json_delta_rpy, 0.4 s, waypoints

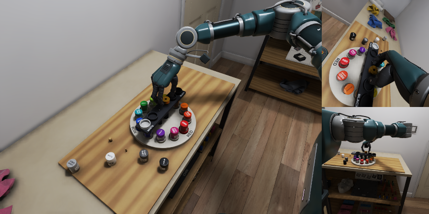R 528 -152 130, -1 0 -100, 22 98 0, 42, tips 15 18 124, 24 75 126, 6 75 125, -10 41 66, -22 39 60. Base. Camera 233 289 609, 42 -57 -71, -82 -58 -1

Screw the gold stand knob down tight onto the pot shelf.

{"arm": {"position": {"x": 1.1, "y": 1.6, "z": -0.7}, "rotation": {"roll": 0.3, "pitch": -0.4, "yaw": 52.8}, "thumb": {"thumb_x": 0.1, "thumb_y": -0.6, "thumb_z": 0.0}, "middle": {"middle_x": 0.0, "middle_y": 0.3, "middle_z": 0.0}, "ring": {"ring_x": 0.0, "ring_y": 0.0, "ring_z": -0.4}, "little": {"little_x": 0.4, "little_y": 0.5, "little_z": -0.4}}, "base": {"forward": -0.1, "left": -0.2, "turn_left": 0.0}}
